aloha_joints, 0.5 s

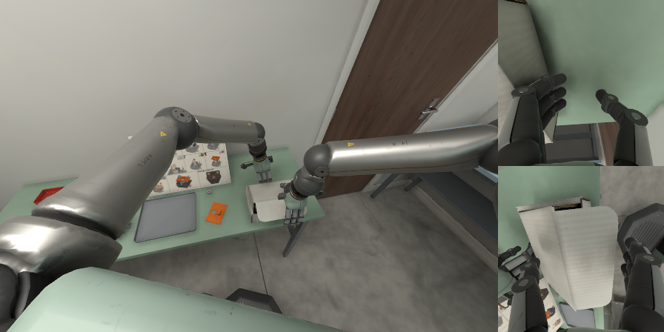R joints 101 24 -116 117 -61 -15 -20, 487 -65 144, 25 9 -96, -91 -33 -27, 126, tips 0 -76 145, 23 74 147, 0 74 146, -23 74 146. L joints 90 7 -125 58 -45 17 -13, 678 42 62, 13 -20 -97, 95 29 7, 46, tips 0 33 145, 23 -31 147, 0 -31 147, -23 -31 147. Torso joints 845. Base. Camera 135 15 721, 66 13 -74, 20 -98 0
[1.570, 0.115, -2.190, 1.011, -0.777, 0.301, -0.224, 0.37, 0.000, 0.033, 0.145, 0.023, -0.031, 0.147, 0.000, -0.031, 0.147, -0.023, -0.031, 0.147, 1.763, 0.418, -2.019, 2.041, -1.073, -0.265, -0.346, 1.00, 0.000, -0.076, 0.145, 0.023, 0.074, 0.147, 0.000, 0.074, 0.146, -0.023, 0.074, 0.146, 0.845, 0.000, 0.000, 0.000]

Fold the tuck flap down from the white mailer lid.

[1.568, 0.114, -2.190, 1.010, -0.776, 0.300, -0.224, 0.36, 0.000, 0.033, 0.145, 0.023, -0.030, 0.147, 0.000, -0.031, 0.147, -0.023, -0.031, 0.147, 1.748, 0.389, -2.035, 1.984, -1.058, -0.246, -0.372, 1.00, 0.000, -0.075, 0.145, 0.023, 0.073, 0.147, 0.000, 0.074, 0.146, -0.023, 0.074, 0.147, 0.846, 0.000, 0.000, 0.000]
